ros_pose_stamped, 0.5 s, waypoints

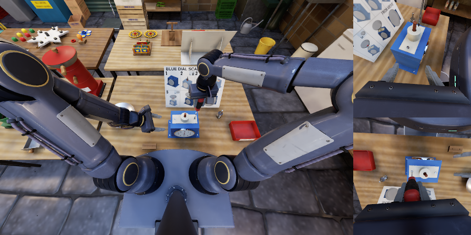R 365 -109 313, 0 1 -100, -14 99 1, 29. L 321 89 186, 21 -67 -72, -96 -30 0, 72. Base. Head 0 62. Camera 37 0 788, 47 0 -88, 0 -100 0
right_pose: {position: {x: 0.3651, y: -0.1088, z: 0.3129}, orientation: {x: 0.069, y: -0.998, z: -0.003, w: 0.001}}
right_gripper: {position: 0.0290}
left_pose: {position: {x: 0.3214, y: 0.0887, z: 0.1859}, orientation: {x: 0.745, y: -0.550, z: 0.304, w: 0.223}}
left_gripper: {position: 0.0718}
base: {forward: 0.0000, left: 0.0000, turn_left: 0.000}
head: {pan: 0.000, tilt: 1.080}

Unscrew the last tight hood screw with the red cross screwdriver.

right_pose: {position: {x: 0.3653, y: -0.1094, z: 0.3139}, orientation: {x: -0.484, y: -0.875, z: -0.002, w: 0.000}}
right_gripper: {position: 0.0000}
left_pose: {position: {x: 0.3218, y: 0.0892, z: 0.1861}, orientation: {x: 0.740, y: -0.556, z: 0.306, w: 0.223}}
base: {forward: 0.0001, left: 0.0001, turn_left: 0.000}
head: {pan: 0.001, tilt: 1.078}
